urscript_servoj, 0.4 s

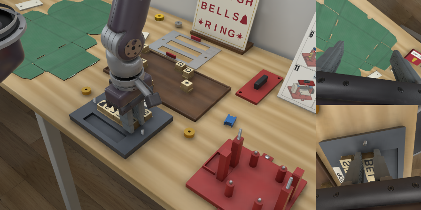R joints 37 51 38 110 -3 -22 -100, 253 -330 836, 5 -2 -100, -91 41 -5, 23. L joints 1 22 32 89 0 37 -1, 459 198 1052, 0 0 -100, 0 100 0, 94. Torso joints 838. Base. Camera -277 -563 1396, 71 23 -66, 30 -95 -1
servoj([0.6512, 0.8928, 0.6711, 1.9121, -0.0453, -0.3854, -1.7540]) # right
rq_move(193) # right
servoj([0.0246, 0.3831, 0.5644, 1.5565, -0.0013, 0.6379, -0.0236]) # left
rq_move(0) # left
set_torso([0.838])
set_base([0.000, 0.000, 0.0000])

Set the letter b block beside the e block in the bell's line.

servoj([0.6342, 0.9198, 0.6429, 1.8767, -0.0081, -0.2979, -1.7719]) # right
rq_move(255) # right
set_base([0.000, 0.000, 0.0002])
